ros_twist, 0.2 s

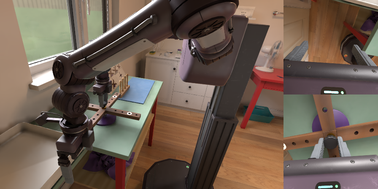R 515 40 106, 0 0 -100, -20 -98 0, 32. L 424 464 155, 0 0 -100, 0 -100 0, 110. Base. Camera 212 782 568, 11 -89 -45, -98 -16 7

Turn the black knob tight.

right_twist: {linear: {x: 0.000, y: 0.000, z: 0.004}, angular: {x: 0.00, y: 0.00, z: -0.09}}
right_gripper: {position: 0.046}
left_twist: {linear: {x: 0.000, y: 0.000, z: 0.000}, angular: {x: 0.00, y: 0.00, z: 0.00}}
left_gripper: {position: 0.110}
cmd_vel: {linear: {x: 0.000, y: 0.000}, angular: {z: 0.00}}
